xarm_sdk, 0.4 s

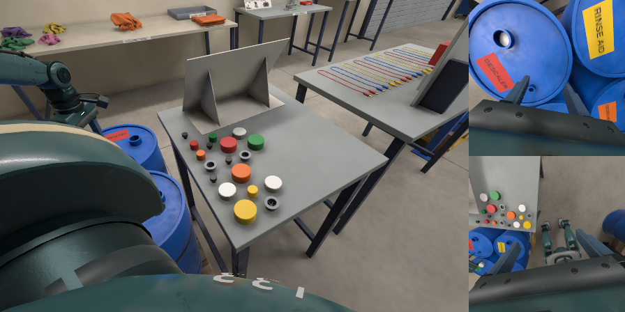R 414 46 478, 0 0 -100, 0 -100 0, 110. L 188 684 87, 0 -1 -100, -82 -58 1, 67. Base. Head 40 44. Camera 92 53 500, 55 46 -69, 64 -77 0
right.set_servo_cartesian([413.7, 45.8, 477.8, -179.9, 0.0, 0.0])
right.set_gripper_position(850)
left.set_servo_cartesian([188.0, 684.3, 87.5, 179.7, -0.4, -54.6])
left.set_gripper_position(517)
base.move(0.0, 0.0, 0.0)
head.move(40.0, 44.0)

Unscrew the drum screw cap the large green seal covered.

right.set_servo_cartesian([413.8, 45.9, 477.8, -180.0, 0.0, 0.0])
left.set_servo_cartesian([109.7, 748.9, 87.0, 179.7, -0.2, -71.8])
